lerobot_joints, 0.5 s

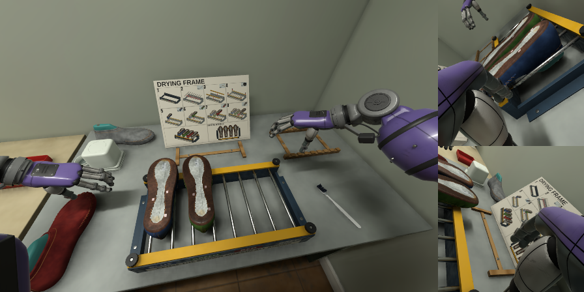R joints 74 51 -48 86 106 -63 -52, 543 -180 193, 9 25 -97, 33 91 26, 93, tips 15 -7 125, 21 101 125, 4 101 125, -13 101 121. L joints -19 69 33 99 120 -71 -89, 337 403 133, 16 -14 -98, -28 94 -18, 93, tips 15 9 124, 21 -98 127, 4 -102 125, -12 -102 122. Torso joints 467. Base. Head 6 46. Camera 149 8 557, 69 7 -72, 10 -100 0
{"right_j1.pos": 74.1, "right_j2.pos": 50.9, "right_j3.pos": -47.7, "right_j4.pos": 85.6, "right_j5.pos": 105.6, "right_j6.pos": -63.3, "right_j7.pos": -52.4, "right_grip.pos": 97, "right_thumb_x.pos": 15.5, "right_thumb_y.pos": -7.1, "right_thumb_z.pos": 124.6, "right_index_x.pos": 20.6, "right_index_y.pos": 100.6, "right_index_z.pos": 125.2, "right_middle_x.pos": 3.9, "right_middle_y.pos": 100.8, "right_middle_z.pos": 125.1, "right_ring_x.pos": -12.7, "right_ring_y.pos": 100.7, "right_ring_z.pos": 121.3, "left_j1.pos": -18.5, "left_j2.pos": 68.7, "left_j3.pos": 33.3, "left_j4.pos": 98.6, "left_j5.pos": 120.2, "left_j6.pos": -71.1, "left_j7.pos": -89.1, "left_grip.pos": 97, "left_thumb_x.pos": 15.1, "left_thumb_y.pos": 8.5, "left_thumb_z.pos": 124.2, "left_index_x.pos": 20.6, "left_index_y.pos": -97.7, "left_index_z.pos": 126.6, "left_middle_x.pos": 4.4, "left_middle_y.pos": -101.9, "left_middle_z.pos": 125.3, "left_ring_x.pos": -12.3, "left_ring_y.pos": -102.3, "left_ring_z.pos": 122.0, "t1.pos": 467.4, "forward.pos": 0.0, "left.pos": 0.0, "turn_left.pos": 0.0, "pan.pos": 5.7, "tilt.pos": 45.9}

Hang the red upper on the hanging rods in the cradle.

{"right_j1.pos": 74.3, "right_j2.pos": 50.9, "right_j3.pos": -47.7, "right_j4.pos": 85.7, "right_j5.pos": 105.6, "right_j6.pos": -63.4, "right_j7.pos": -52.2, "right_grip.pos": 97, "right_thumb_x.pos": 15.5, "right_thumb_y.pos": -7.5, "right_thumb_z.pos": 124.3, "right_index_x.pos": 20.6, "right_index_y.pos": 101.1, "right_index_z.pos": 125.2, "right_middle_x.pos": 3.8, "right_middle_y.pos": 100.8, "right_middle_z.pos": 125.2, "right_ring_x.pos": -12.7, "right_ring_y.pos": 101.7, "right_ring_z.pos": 121.4, "left_j1.pos": -31.0, "left_j2.pos": 62.6, "left_j3.pos": 50.6, "left_j4.pos": 94.8, "left_j5.pos": 111.9, "left_j6.pos": -87.5, "left_j7.pos": -94.2, "left_grip.pos": 98, "left_thumb_x.pos": 15.1, "left_thumb_y.pos": 9.2, "left_thumb_z.pos": 124.2, "left_index_x.pos": 20.7, "left_index_y.pos": -102.0, "left_index_z.pos": 125.1, "left_middle_x.pos": 4.4, "left_middle_y.pos": -102.1, "left_middle_z.pos": 125.3, "left_ring_x.pos": -12.2, "left_ring_y.pos": -102.2, "left_ring_z.pos": 122.0, "t1.pos": 466.5, "forward.pos": -0.1, "left.pos": -0.2, "turn_left.pos": 0.0, "pan.pos": 5.7, "tilt.pos": 45.9}
